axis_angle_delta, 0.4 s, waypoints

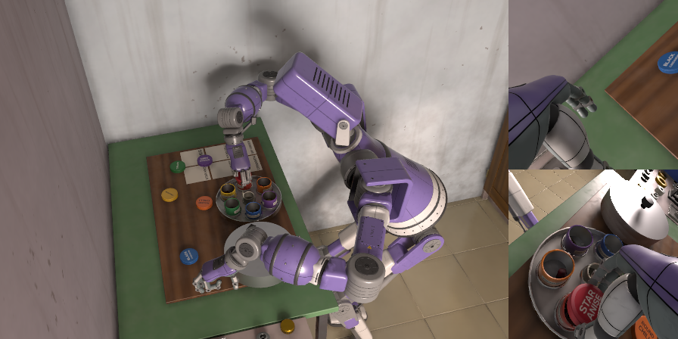R 411 -182 82, 2 -24 -97, -9 97 -24, 51, tips 15 13 124, 24 79 126, 6 79 125, -10 42 56. L 559 301 116, 0 0 -100, -99 17 0, 79, tips 15 1 125, 24 -93 126, 6 -94 126, -10 -40 66. Base. Camera 572 1262 1396, -10 -74 -67, -98 18 -5

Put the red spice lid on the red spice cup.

right position: -0.2 -0.7 -1.2; rotation: -0.16 -0.96 -0.22 0.3; gripper: 3.7; thumb: 0.1 1.5 -0.2; index: -0.1 -0.7 -0.1; middle: 0.0 -0.7 -0.1; ring: 0.0 0.0 0.1
left position: 0.0 -0.1 0.1; rotation: -0.28 0.96 -0.07 0.4; gripper: 7.9; thumb: 0.0 0.0 0.0; index: 0.0 0.0 0.0; middle: 0.0 0.0 0.0; ring: 0.0 0.0 0.0
base: 0.0 0.0 0.0
